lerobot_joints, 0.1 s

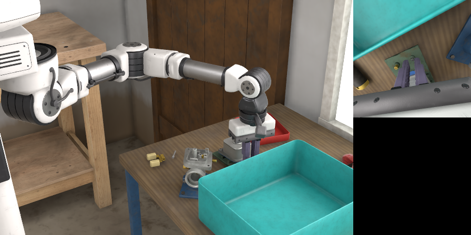R joints -32 85 90 99 95 91 36, 739 -152 50, 0 1 -100, -98 21 0, 12. Torso joints 625. Base. Camera 25 -997 758, 44 76 -47, 86 -52 -3
{"j1.pos": -32.3, "j2.pos": 84.9, "j3.pos": 90.2, "j4.pos": 98.5, "j5.pos": 95.3, "j6.pos": 91.0, "j7.pos": 35.8, "grip.pos": 11, "t1.pos": 625.1, "forward.pos": 0.0, "left.pos": 0.0, "turn_left.pos": 0.0}

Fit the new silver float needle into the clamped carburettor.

{"j1.pos": -32.6, "j2.pos": 84.0, "j3.pos": 90.9, "j4.pos": 98.1, "j5.pos": 95.7, "j6.pos": 90.2, "j7.pos": 36.5, "grip.pos": 11, "t1.pos": 625.1, "forward.pos": 0.1, "left.pos": 0.0, "turn_left.pos": 0.0}
